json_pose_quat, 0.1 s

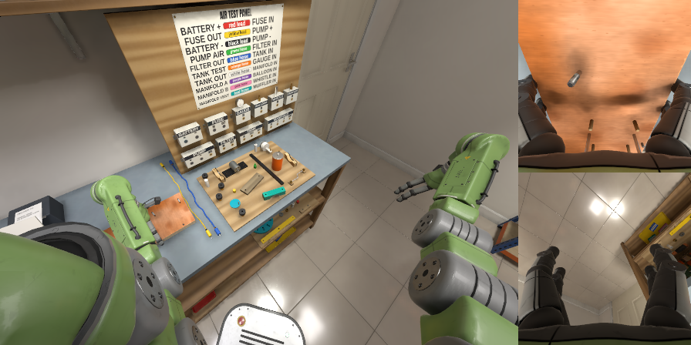R 628 -485 108, -1 -1 -100, 0 100 -1, 126, tips 18 -74 147, 18 74 147, -18 74 147, -18 -74 147. L 324 514 4, 0 0 -100, -64 -77 0, 126, tips 18 91 134, 18 -92 134, -18 -92 134, -18 93 134. Base. Camera 120 29 683, 65 15 -75, 23 -97 1
{"right": {"position": [0.628, -0.485, 0.108], "rotation": [0.003, 0.000, -1.000, 0.004], "gripper": 0.126, "thumb": [0.018, -0.074, 0.147], "index": [0.018, 0.074, 0.147], "middle": [-0.018, 0.074, 0.147], "ring": [-0.018, -0.074, 0.147]}, "left": {"position": [0.324, 0.514, 0.004], "rotation": [0.001, 0.941, -0.339, 0.000], "gripper": 0.126, "thumb": [0.018, 0.091, 0.134], "index": [0.018, -0.092, 0.134], "middle": [-0.018, -0.092, 0.134], "ring": [-0.018, 0.093, 0.134]}, "base": [0.000, 0.000, 0.000]}

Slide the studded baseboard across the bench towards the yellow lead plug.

{"right": {"position": [0.623, -0.491, 0.108], "rotation": [0.000, 0.000, -1.000, -0.001]}, "left": {"position": [0.317, 0.505, 0.003], "rotation": [-0.002, 0.941, -0.339, 0.001], "thumb": [0.018, 0.069, 0.144], "index": [0.018, -0.053, 0.149], "middle": [-0.018, -0.054, 0.149], "ring": [-0.018, 0.055, 0.149]}, "base": [-0.033, -0.039, -0.001]}
